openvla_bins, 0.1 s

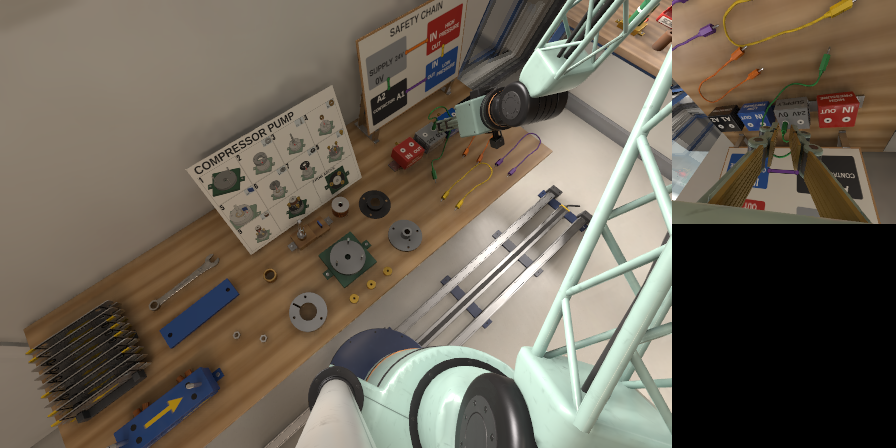R 335 -300 913, -13 -19 97, -95 31 -6, 22. Base. Camera 840, 0 -40 -92

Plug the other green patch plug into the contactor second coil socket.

128 130 123 115 135 125 32 128 128 128
